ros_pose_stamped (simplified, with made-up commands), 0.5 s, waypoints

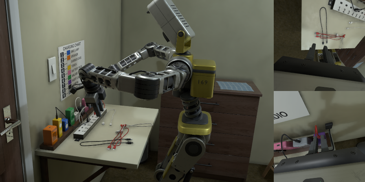R 623 -293 110, 67 -1 -74, 0 -100 1, 11. L 374 316 213, -11 -34 -93, 0 -94 35, 26. Base. Camera -22 1434 672, 19 -94 -29, -98 -21 3
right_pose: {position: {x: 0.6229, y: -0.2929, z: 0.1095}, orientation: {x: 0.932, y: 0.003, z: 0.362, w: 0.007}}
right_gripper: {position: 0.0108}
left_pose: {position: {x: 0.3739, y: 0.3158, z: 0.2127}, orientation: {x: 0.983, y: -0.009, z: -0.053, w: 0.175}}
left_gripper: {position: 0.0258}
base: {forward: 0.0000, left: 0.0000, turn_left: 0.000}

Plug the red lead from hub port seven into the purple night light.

right_pose: {position: {x: 0.6200, y: -0.2935, z: 0.0902}, orientation: {x: 0.934, y: 0.003, z: 0.357, w: 0.007}}
right_gripper: {position: 0.0000}
left_pose: {position: {x: 0.3743, y: 0.3146, z: 0.2117}, orientation: {x: 0.983, y: -0.009, z: -0.053, w: 0.175}}
